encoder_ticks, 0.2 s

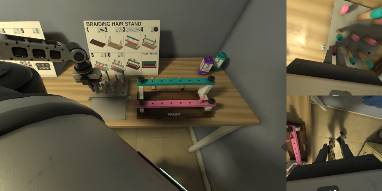R joints 95 59 -81 130 -79 99 100, 326 -202 232, 0 0 -100, -47 -88 0, 42. L joints 71 105 -99 117 81 -63 51, 247 473 51, 0 0 -100, 61 -79 0, 12. Torso joints 462. Base. Head 37 53. Camera 100 45 487, 48 36 -79, 60 -80 0
3128,2718,1129,3527,1145,3170,3188,42,2858,3244,918,3381,2973,1327,2634,12,462,0,0,2048,2469,2647

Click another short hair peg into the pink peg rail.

3125,2718,1127,3527,1141,3168,3188,42,2915,3271,963,3421,3004,1230,2637,0,464,0,0,2048,2468,2647
